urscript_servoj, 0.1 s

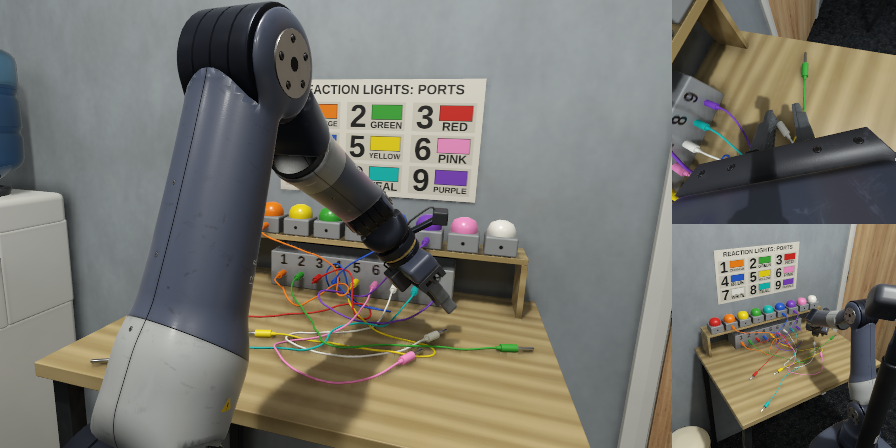R joints 10 27 88 -45 43 74, 570 -197 900, 38 -56 -74, -83 -56 0, 26. Torso joints 340. Base. Camera -175 -219 1175, 94 28 -20, 29 -96 3
servoj([0.1697, 0.4719, 1.5283, -0.7915, 0.7503, 1.2974])
rq_move(196)
set_torso([0.340])
set_base([0.000, 0.000, 0.0000])

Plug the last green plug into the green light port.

servoj([0.2415, 0.5713, 1.4280, -0.8169, 0.8079, 1.3753])
set_base([0.000, 0.000, -0.0002])
